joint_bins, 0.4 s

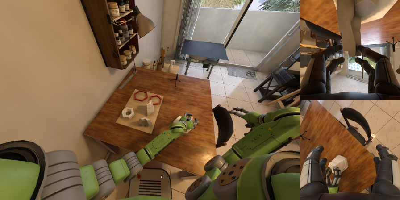R joints 54 -11 56 91 137 148 -131, 399 -519 327, 44 -15 -88, -81 -48 -33, 126, tips 18 -74 147, 18 74 147, -18 74 147, -18 -74 147. L joints -52 8 16 72 5 -42 -73, 491 -306 168, 58 -64 -50, 75 66 0, 35, tips 19 25 146, 18 -26 146, -18 -22 147, -18 22 147. Torso joints 821. Base. Camera 109 0 862, 63 2 -78, 4 -100 0

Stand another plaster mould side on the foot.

128 128 128 128 128 128 128 255 128 128 128 128 128 128 128 128 128 128 128 128 128 124 137 137 134 112 130 61 128 128 128 128 129 128 128 128 128 128 128 128 128 128 128 128
